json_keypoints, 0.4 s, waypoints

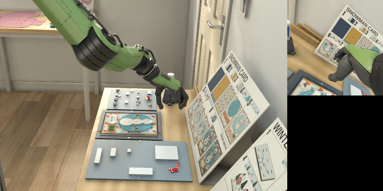R 334 -556 82, 3 -10 -99, 25 -96 10, 54, tips 15 13 125, 23 82 125, 6 82 125, -10 40 66. Base. Camera -705 -742 645, 86 24 -45, 28 -96 2
{"arm": {"points": [330.1, -543.8, 200.9, 324.1, -520.1, 77.7, 342.9, -591.2, 85.4], "thumb": [15.4, 13.1, 124.6], "index": [23.5, 82.3, 125.2], "middle": [6.4, 81.9, 125.0], "ring": [-10.0, 40.1, 66.1]}, "base": [0.0, 0.0, 0.000]}

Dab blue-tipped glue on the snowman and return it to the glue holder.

{"arm": {"points": [427.1, -528.1, 241.1, 415.1, -508.8, 118.6, 439.4, -571.1, 124.8], "thumb": [15.5, 18.5, 124.1], "index": [23.5, 78.3, 125.3], "middle": [6.4, 78.6, 125.0], "ring": [-10.0, 40.2, 65.5]}}
